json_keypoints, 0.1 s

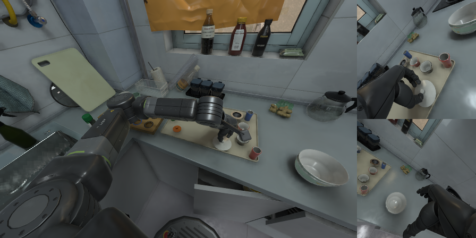R 444 -256 1054, 0 0 -100, 100 0 0, 96, tips 15 -12 123, 21 106 124, 4 106 125, -13 107 122, -28 104 102. L 486 67 854, 0 0 -100, -94 34 0, 23, tips 15 -28 124, 24 -66 126, 6 -66 125, -10 -40 66, -22 -39 60. Base. Head 32 37. Camera 145 45 1273, 58 42 -70, 52 -85 -8
{"right": {"points": [443.8, -256.6, 1174.0, 385.6, -256.4, 1054.1, 501.6, -256.5, 1053.9], "thumb": [14.9, -12.0, 123.1], "index": [21.1, 105.6, 124.2], "middle": [3.9, 106.3, 125.3], "ring": [-12.6, 106.7, 121.6], "little": [-28.1, 104.3, 102.2]}, "left": {"points": [485.9, 66.9, 974.3, 465.8, 74.3, 854.2, 506.6, 59.6, 854.3], "thumb": [14.8, -27.6, 124.4], "index": [23.6, -65.9, 125.5], "middle": [6.1, -65.8, 125.3], "ring": [-9.9, -40.1, 66.0], "little": [-21.6, -39.0, 59.7]}, "base": [0.0, 0.0, 0.000], "head": [0.550, 0.644]}

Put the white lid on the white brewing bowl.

{"right": {"points": [443.8, -256.6, 1173.9, 385.6, -256.4, 1054.0, 501.6, -256.5, 1053.8]}, "left": {"points": [485.2, 68.7, 974.2, 465.1, 76.1, 854.2, 505.9, 61.4, 854.3], "thumb": [14.6, -27.3, 124.0], "index": [23.6, -66.1, 125.6], "middle": [6.1, -66.0, 125.4], "ring": [-10.0, -40.3, 65.7], "little": [-21.4, -39.0, 59.7]}, "base": [0.1, 0.2, 0.000]}
